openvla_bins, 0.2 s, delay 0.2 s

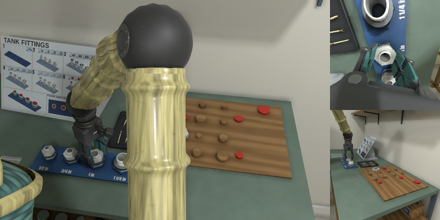R -239 147 1050, 1 74 67, -57 56 -61, 49. Base. Camera 869, -1 -74 -67

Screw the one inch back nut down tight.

128 128 128 128 128 128 142 128 128 128
